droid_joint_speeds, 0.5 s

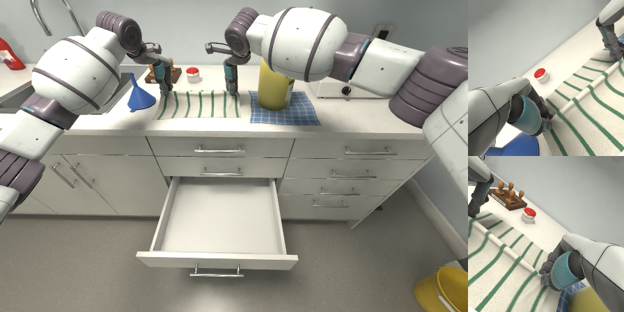R joints 122 22 -87 76 61 -68 51, 942 11 971, 1 0 -100, 99 13 1, 0, tips 20 50 154, 31 63 155, 5 60 153. L joints 97 36 -43 78 51 -78 16, 946 272 970, 1 0 -100, -98 18 -1, 0, tips 21 -46 154, 31 -62 155, 11 -61 155. Torso joints 367. Base. Head 0 46. Camera 237 0 1317, 69 0 -72, 0 -100 0

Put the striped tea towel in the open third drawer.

[0.03, 0.00, 0.02, 0.00, 0.02, -0.03, -0.02, 1.00, 0.000, 0.000, 0.000, 0.000, 0.000, 0.000, 0.000, 0.000, 0.000, 0.04, 0.00, 0.01, 0.00, 0.01, -0.04, 0.00, 1.00, 0.000, 0.000, 0.000, 0.000, 0.000, 0.000, 0.000, 0.000, 0.000, 0.000, 0.000, 0.000, 0.000, 0.00, 0.00]
